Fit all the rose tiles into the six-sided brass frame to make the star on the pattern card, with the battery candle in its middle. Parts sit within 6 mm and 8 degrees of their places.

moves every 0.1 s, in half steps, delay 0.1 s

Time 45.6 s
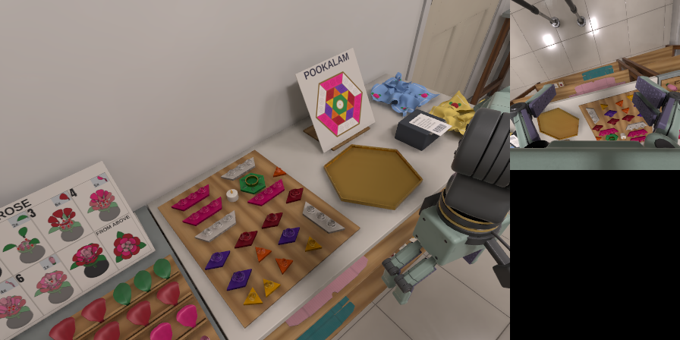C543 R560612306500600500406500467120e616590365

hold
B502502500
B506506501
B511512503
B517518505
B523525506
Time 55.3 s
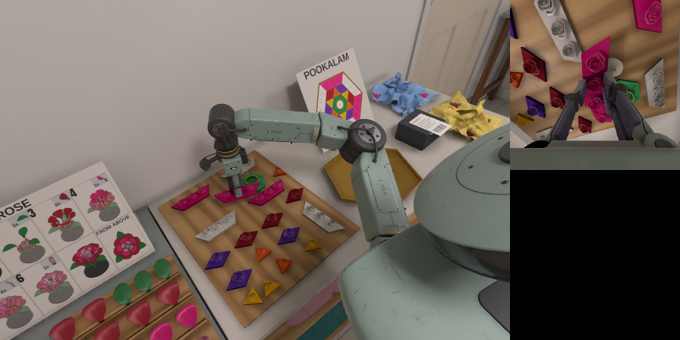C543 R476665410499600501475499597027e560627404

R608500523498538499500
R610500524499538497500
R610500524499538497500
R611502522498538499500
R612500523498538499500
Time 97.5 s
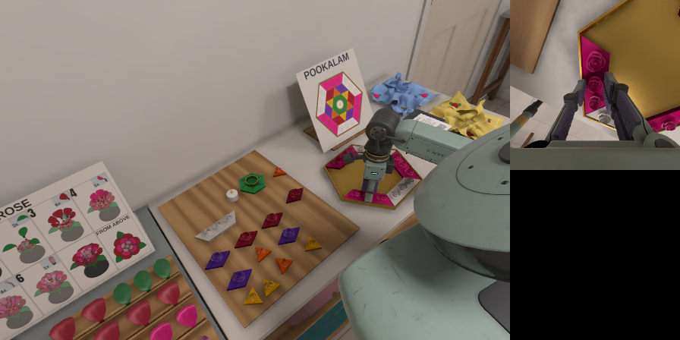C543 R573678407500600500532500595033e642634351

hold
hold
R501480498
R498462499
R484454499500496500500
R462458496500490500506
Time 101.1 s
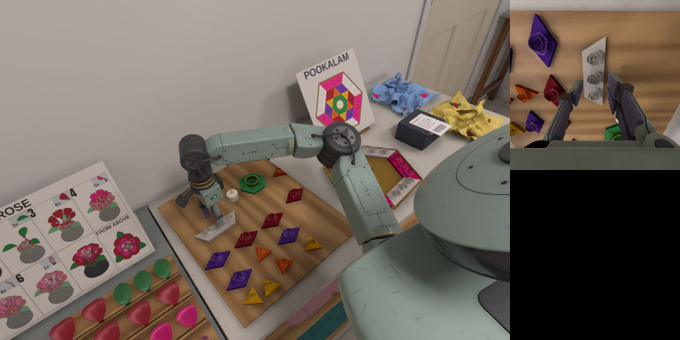C543 R456671388500600500438500579042e544625402

R500532500
R500536500
R501526498500500500460
R500514500500500500460
R500506500500500500460
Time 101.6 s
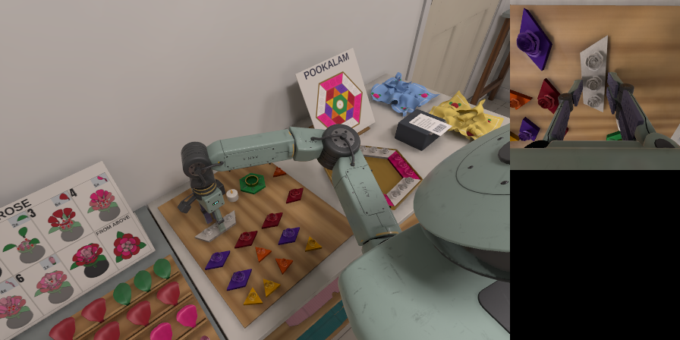C543 R456677388500600500439500579040e545628403

R500502500
hold
hold
R500490500
R500478500
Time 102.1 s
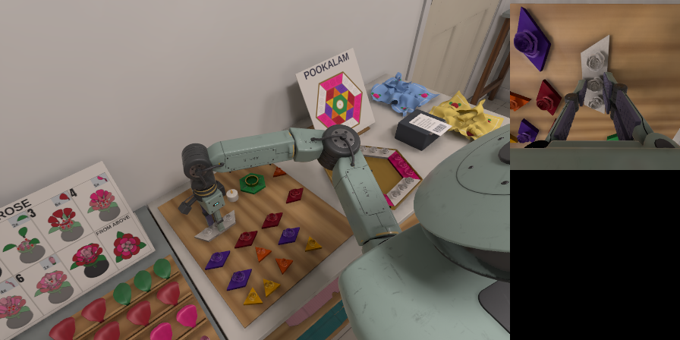C543 R457678388500600500439500579028e545628403

R500462500
R502452501500498500500
R515452506500494500500
R534462514500488500500
R559474523500480500500
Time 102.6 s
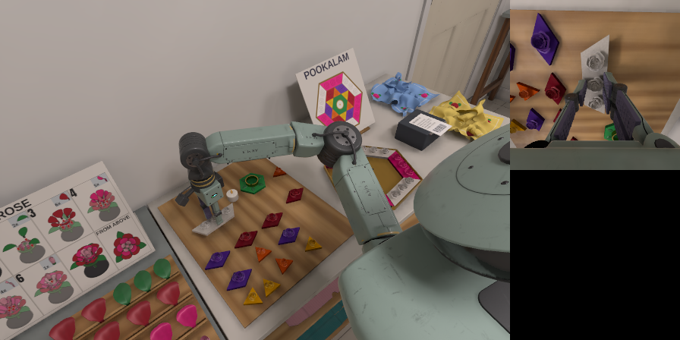C543 R458669389500600500437500578027e546624402

R578484531500472500500
R591494537499470497500
R597498539499470497500
R601500540499470497500
R601500540500468500500e597512493
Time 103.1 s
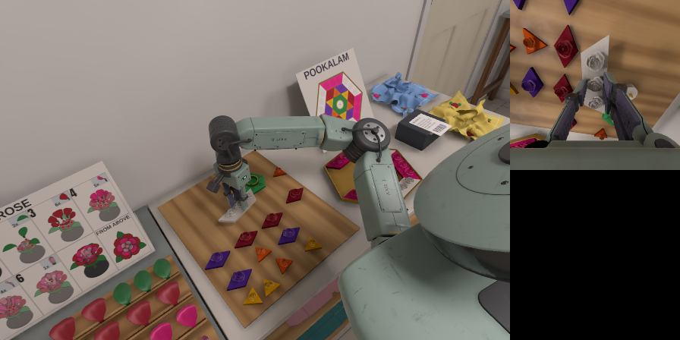C543 R478665397500600500421499561027e565626404

R600502541498468499500e599500483
R602500542499470497500e598500477
R601500540499470497500e595492468
R600500539501470498500e588500466
R601500540500470500500e589498459
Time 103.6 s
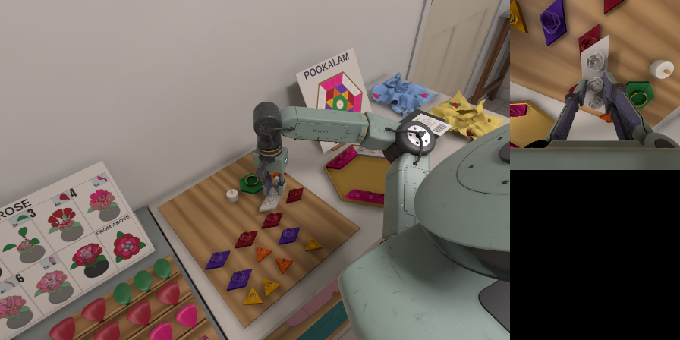C543 R504665407500600500407500537027e591628399

R600500541500468500500e584498455
R600500541499468497500e575502457
R600498539499470497500e569496452
R601500540500470500500e563502453
R598500540500470500500e560500451
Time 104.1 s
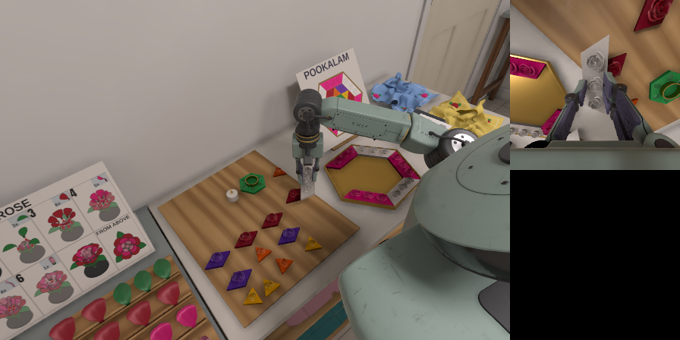C543 R530665418500600500400500510027e612628388

R591504537501470498500e548496455
R582508532501470498500e540504462
R564514524501476498500e531516475
R544522518500484500500e521506480
R520528509e511486481
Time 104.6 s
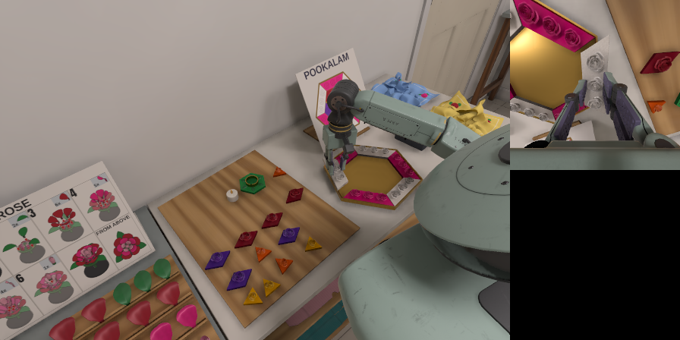C543 R552666426499600500401499484027e625630378

R505526503e505490489
R500520500e502500497
R500512500500500500500
hold
hold
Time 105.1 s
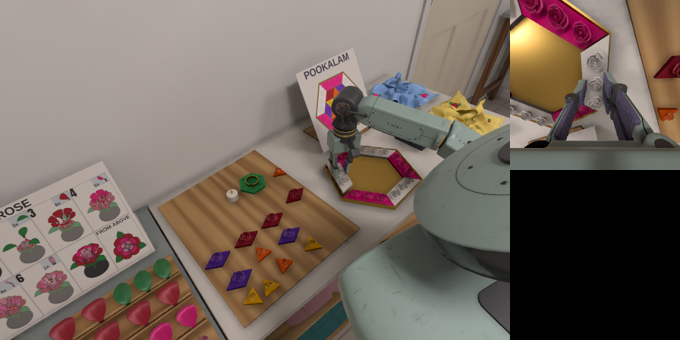C543 R555672428500600500402500481027e627629375

hold
R500504500
R502508501
R502512501
R500512500
R500516500
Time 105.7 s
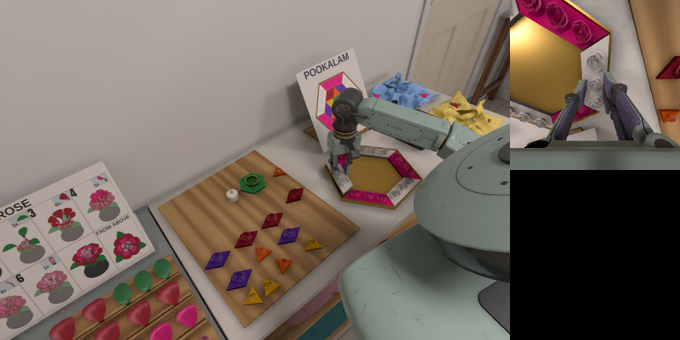C543 R555674428500600500402500481027e627630375

R501518498
R501516498
R498508499
R498504499
R500504500500500500510
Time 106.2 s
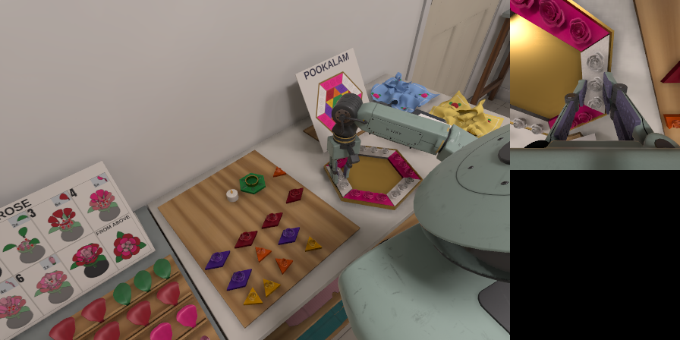C543 R555677427500600500402500481027e627632375

R500502500500500500509
hold
R500500500
hold
hold
hold
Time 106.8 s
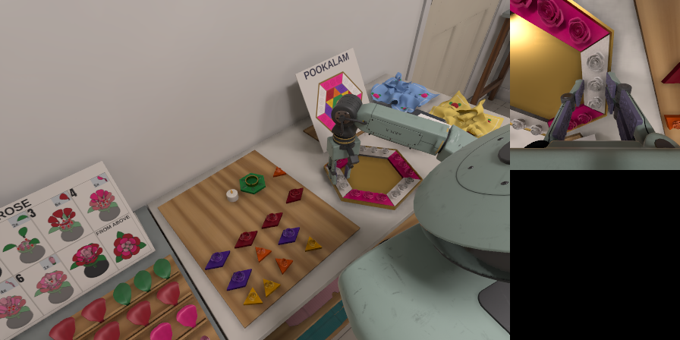C543 R555678427500600500402500481036e627632375

R500480500
R497462498
R485454490
R470458480500500500510
R449468465500498500500
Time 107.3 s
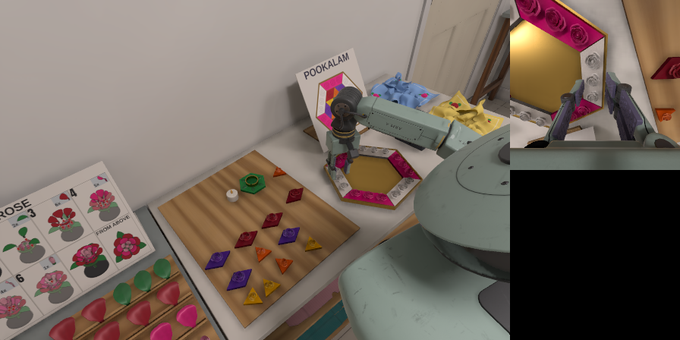C543 R553671426500600500402500481037e626629375

R430478453500496500500
R419492445e464472521
R412498440500496500500
R412500438
R411500439499496502500
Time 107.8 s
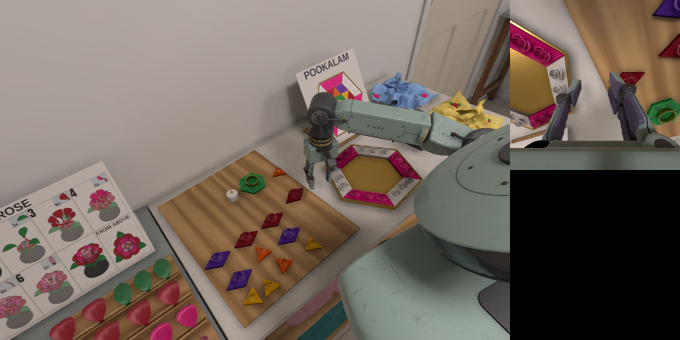C543 R534667413500600501402500478047e618622380

R411500439e440504549
R411500439499496502500e434508552
R409502438e424496545
R410500437500496500500e417504548
R412500438e413504543
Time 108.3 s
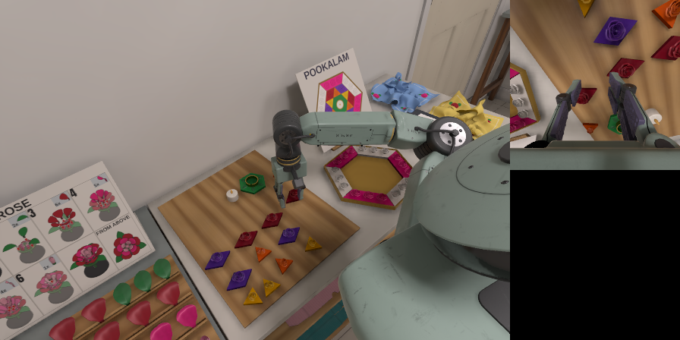C543 R513667398500600500403500476047e602620391

R409500438499496502500
R409500438e403496529
R412500440499496502500e399510531
R411502439e396504521
R411500439500496500500e397494510
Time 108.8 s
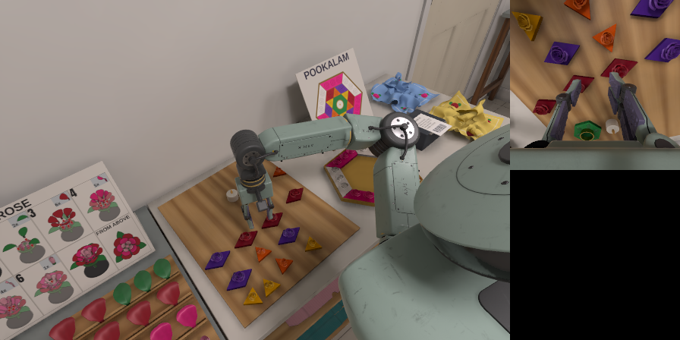C543 R488667381500600500404500473047e577620400

R410498437e388510508
R411500439499496502500e390514502
R419502445e405504494
R426500449501496503500
R444500462
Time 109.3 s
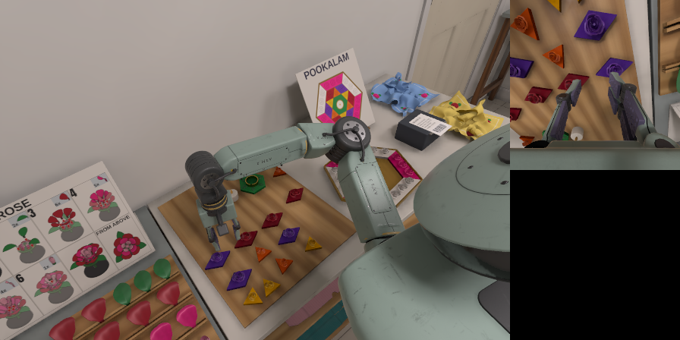C543 R465667365501600500405501470047e549621401

R464502475
R482512488
R493522496
R500522500
R500512500
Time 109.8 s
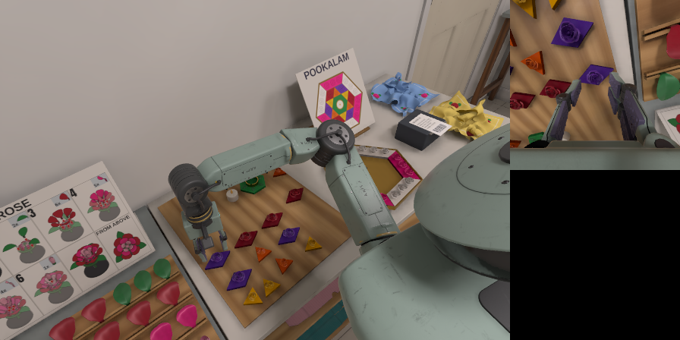C543 R458670361500600500405500469047e539621399

hold
hold
R500518500
R501536498
R501538498
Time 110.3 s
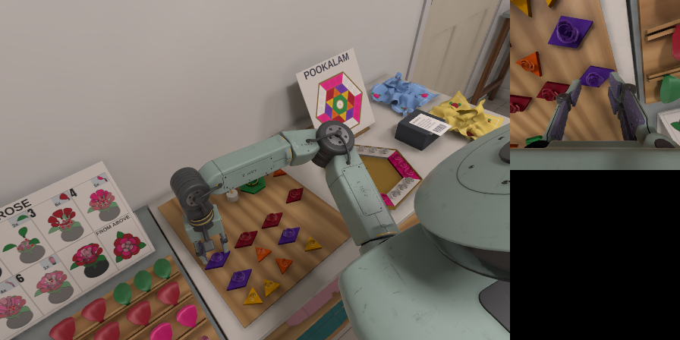C543 R458673360500600500405500469046e539622399

R501528498500500500460
R500516500500500500460
R500508500500500500460
R500502500500500500460
R500500500500500500465
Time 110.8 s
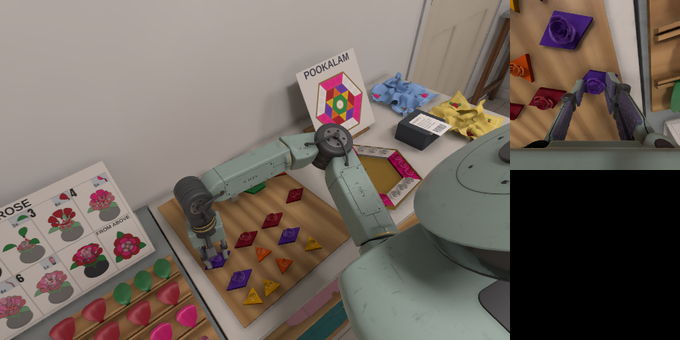C543 R458678360500600500405500469032e539625400

hold
hold
hold
hold
R500490500
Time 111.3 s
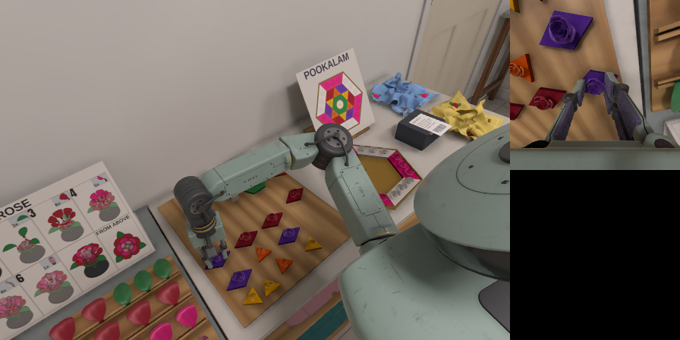C543 R458678360500600500405500469031e539625400

R500478500
R500462500
R503452502
R516454508500508500500
R534464518500516500500
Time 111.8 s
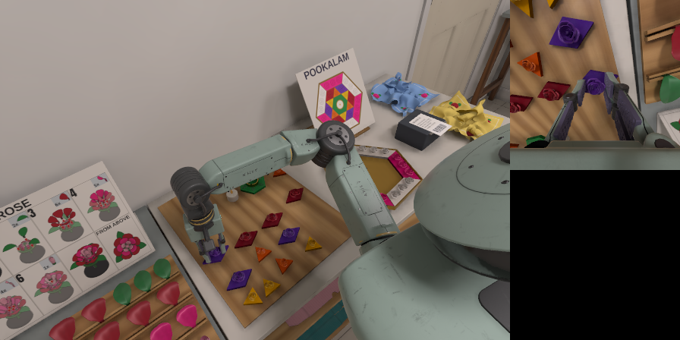C543 R459670361500600500405500470031e539622399

R558476532500526500500
R577484543498534499500
R592492550498538499500
R597498554499538497500
R601500554499538497500
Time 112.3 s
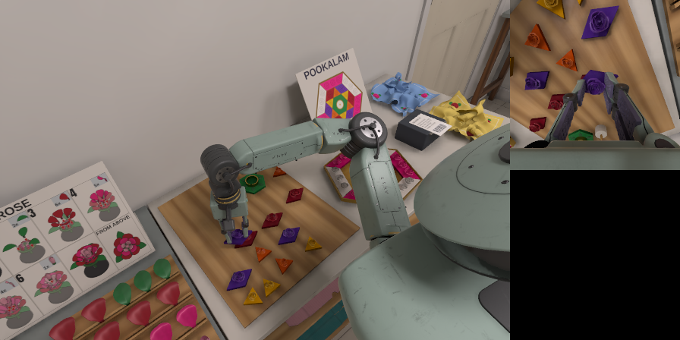C543 R475665369499600500400499493031e558619401

R603500555499538497500e619500484
R601500554501538498500
R601500554501538498500
R600502556498538499500
R603502558498540499500
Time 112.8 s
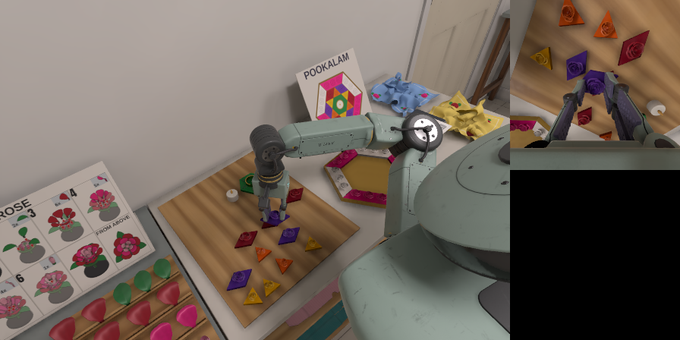C543 R503665385500600500405499530031e589620397

R600500556501538498500
R603500555501538498500
R603500555501538498500
R600500556499538497500
R600500556499538497500
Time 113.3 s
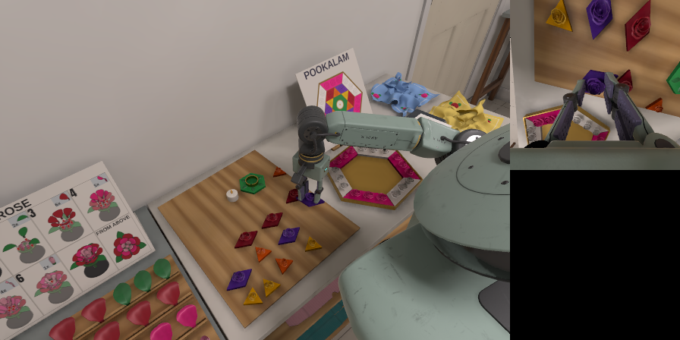C543 R527665398499600500419499558031e614626385

R602500557500538500500e564512442
R603500558501540498500
R600500556501538498500e545486437
R593504551501538498500e535474437
R583506545501536498500e528482449
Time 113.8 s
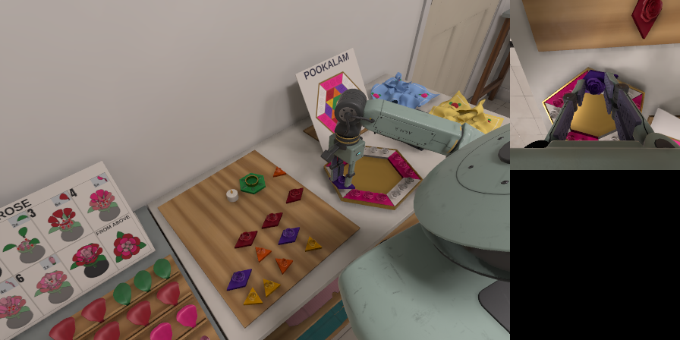C543 R556666414500600500446500584031e630628371

R563514535501530498500e520500470
R542522524500520500500e514510483
R521528512
R507530504
R499520502501500498500
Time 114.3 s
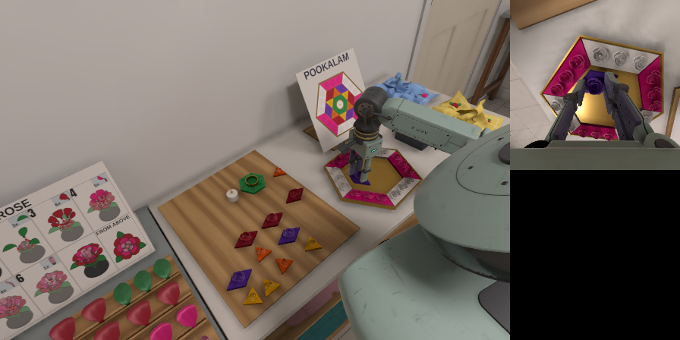C543 R568671420500600499463500593031e635628363

R500512500
hold
hold
hold
R498508499
R498518499
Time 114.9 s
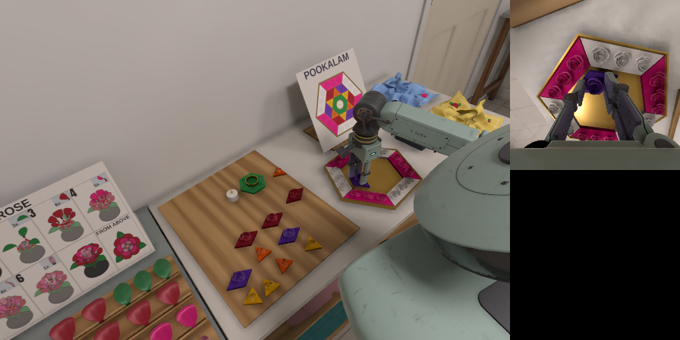C543 R568673420500600500463500593031e635629363

R500522500
R500520500
R498516499
R497510498
R498506499
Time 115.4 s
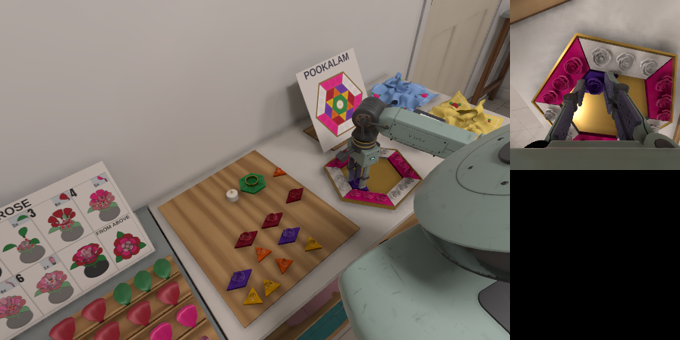C543 R568678420500600500463500593031e636631363

R500502500500498500510
R500502500500498500509
hold
hold
hold
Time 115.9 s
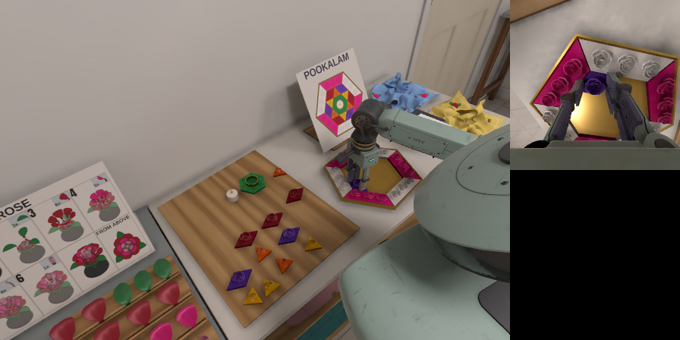C543 R568678420500600500462500593038e636632363

hold
R500478500
R497458498500502500500
R486448488500506500500
R472456476500510500506
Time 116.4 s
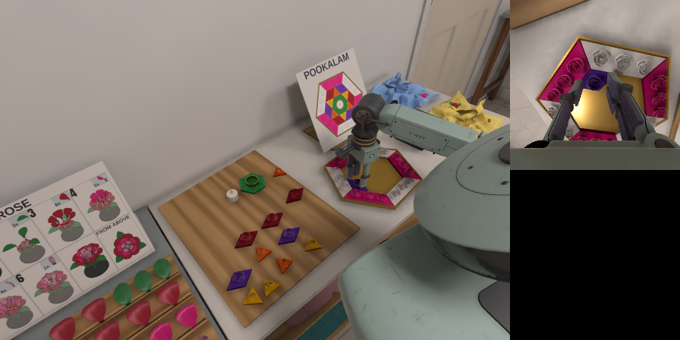C543 R567673420500600500464500593040e635630363

R451470462500514500500
R434482448500520500500
R422490437500522500500
R415496433499524502500e473486530
R413500432499524502500e469490539
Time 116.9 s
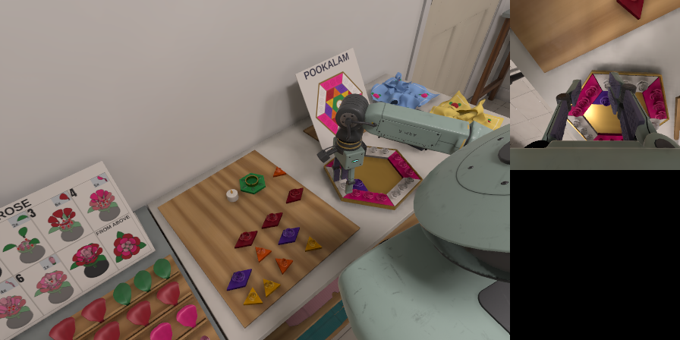C543 R552667407501600501478499598046e631621364

R412502430499522502500e460494548
R413500429499522502500e452494552
R413500432499522502500e445506564
R415500433499524502500e434508569
R413500432499522502500e423502566
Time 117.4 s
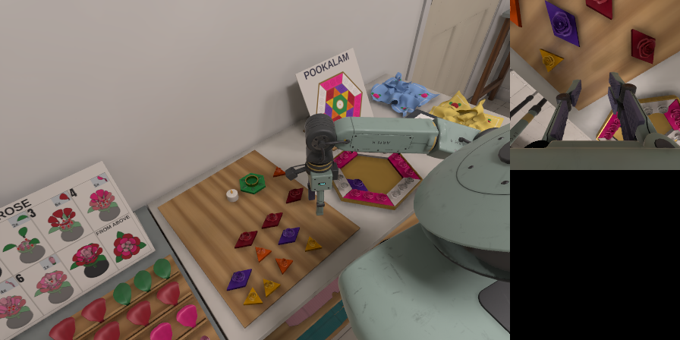C543 R529667389501600500499500600046e620619377

R413502432499522502500e414498563
R412500430499522502500e402498562
R413500432499524502500e394498556
R413500432499524502500e389500550
R414500434499522502500e381504543
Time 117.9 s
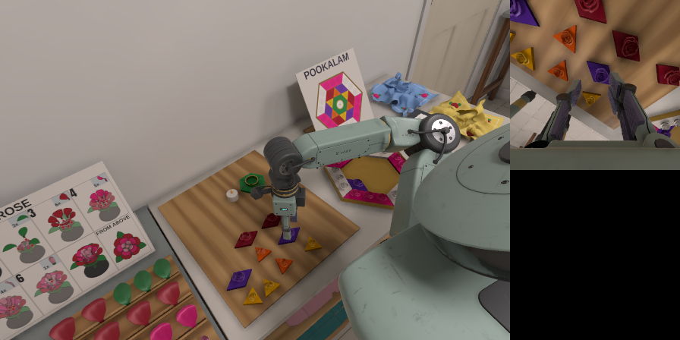C543 R507667371500600500520500598046e596618393

R413500432499522502500e375502534
R412500430499524502500e371506526
R417500434499524502500e376508515
R419502438499522502500e380508506
R429500444501522503500e397508498
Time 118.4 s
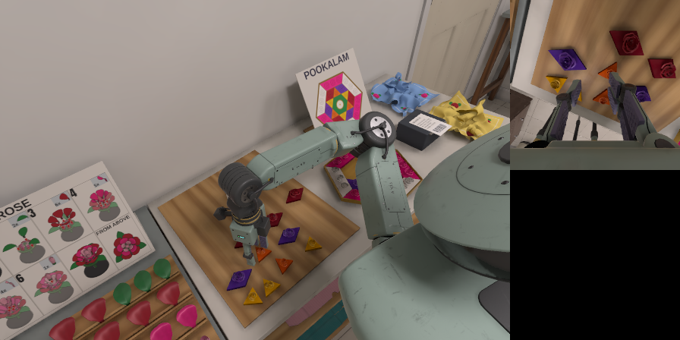C543 R485667354501600500539500592046e563619401

R445500456499518502500e417516497
R464502471499512502500e446514497
R482512488
R495522497
R500522500500500500500
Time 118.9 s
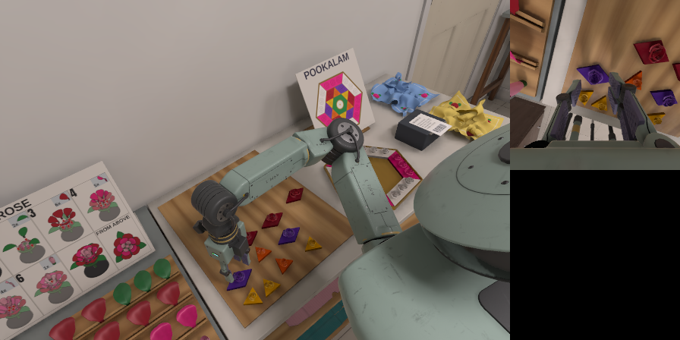C543 R474668345500600500549500587046e545621400

R500514500
R500504500
hold
hold
hold
R501518498500502500500
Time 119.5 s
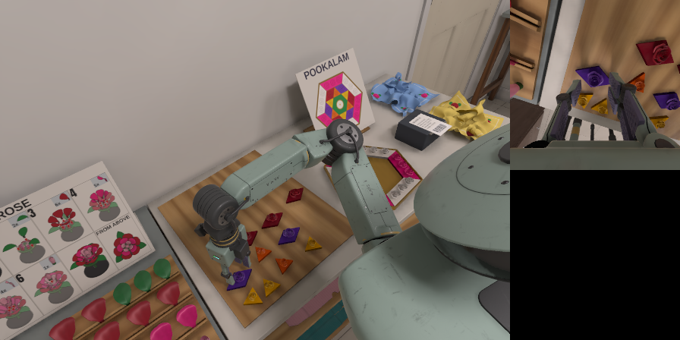C543 R474671345500600500549500587046e545622401

R502536497
R501538498
R500526500500500500460
R500516500500500500460
R500508500500500500460
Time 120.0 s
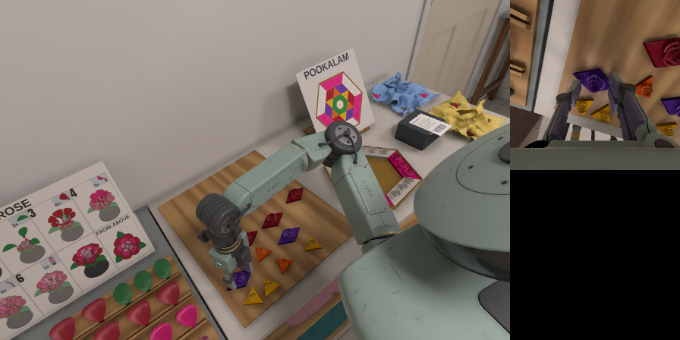C543 R474677345500600500550500587045e544624401

R500502500500500500461
hold
hold
R500490500
R500478500
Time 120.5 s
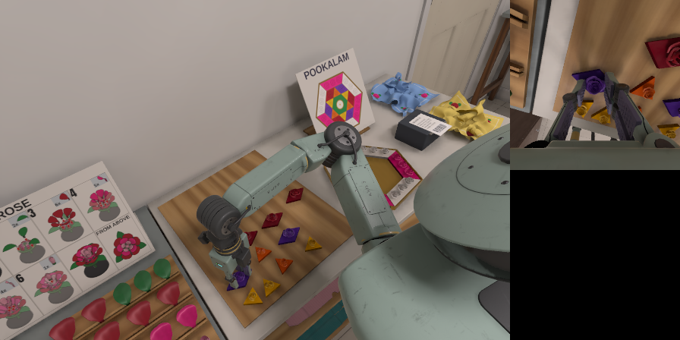C543 R474678345501600500550500586032e544625402

R500462500
R503452502
R515456510500498500500
R534464521500496500500
R555476537500492500500e562516515
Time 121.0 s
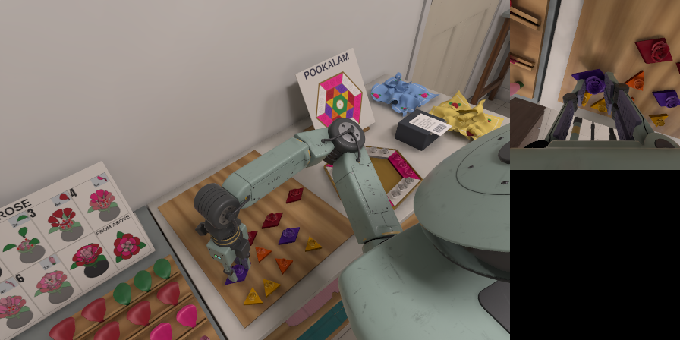C543 R475670345500600500550500587031e546621401

R574484548500490500500e583530520
R587492557500488500500e600542520
R594498561501488498500e618526505
R597500563499488497500e632510488
R598500562499488497500e641498470
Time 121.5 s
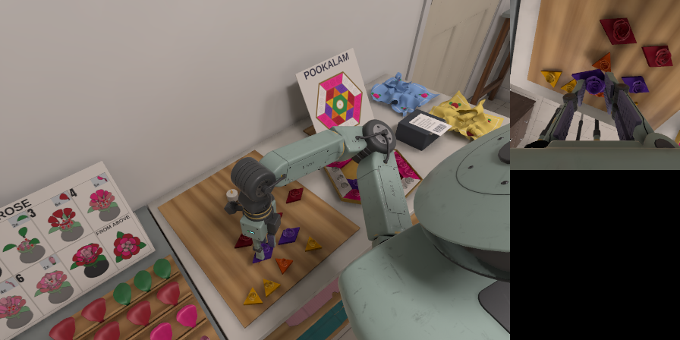C543 R492665357499600500543501590031e570628404

R599502565501488498500e643498457
R595502562501488498500e631504449
R597500563501488498500e627500434
R595500562501488498500e620494422
R598500562501488498500e611494415
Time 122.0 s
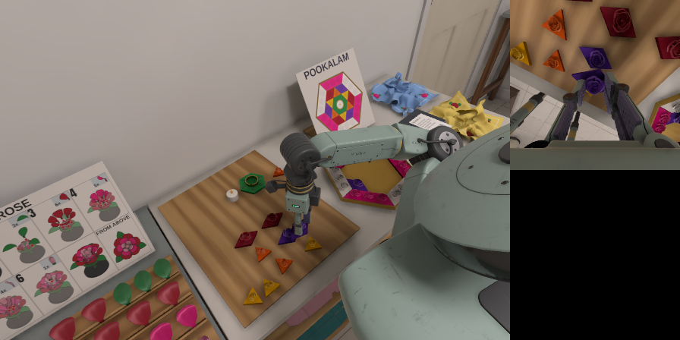C543 R520665375499600500532500595031e605629393

R597500561499488497500e597490411
R597500563499488497500e583490409
R597500563501488498500e568494413
R597500563501488498500e559494417
R599498565501488498500e548498426
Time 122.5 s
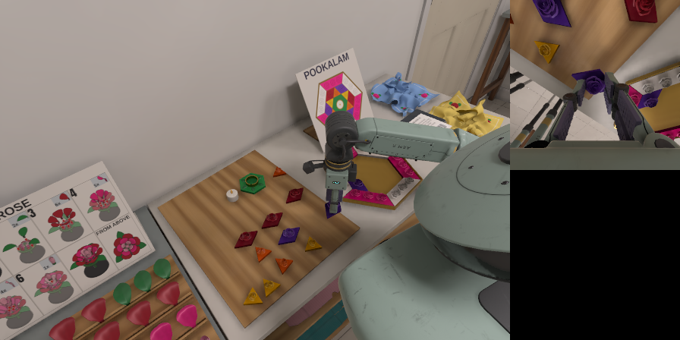C543 R545665391500600499521501598031e630628370

R599500565501488498500e538498434
R596500565501488498500e528496444
R594500564501490498500e522502457
R596500565501490498500e515492460
R598500566501488498500e513498470
